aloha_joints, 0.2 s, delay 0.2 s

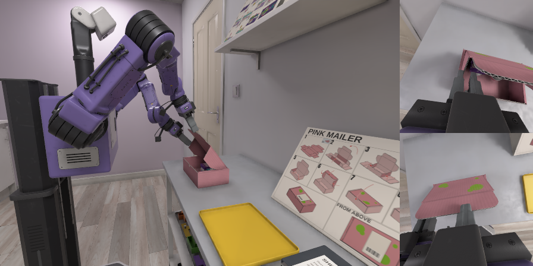R joints 141 20 65 113 -54 -78 107, 460 -12 241, 47 1 -88, 2 -100 0, 0. L joints 138 35 48 139 -101 -75 137, 462 116 153, 72 1 -69, 6 -100 5, 14. Torso joints 644. Base. Camera 211 -817 362, 32 93 -16, 95 -32 0
[2.416, 0.603, 0.830, 2.429, -1.761, -1.307, 2.389, 0.15, 2.456, 0.354, 1.133, 1.981, -0.940, -1.365, 1.860, 0.00, 0.644, 0.000, 0.000, 0.000]

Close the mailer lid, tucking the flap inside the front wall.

[2.509, 0.752, 0.857, 2.332, -1.335, -1.249, 1.820, 0.13, 2.454, 0.355, 1.132, 1.980, -0.941, -1.364, 1.858, 0.00, 0.644, 0.000, 0.000, 0.000]
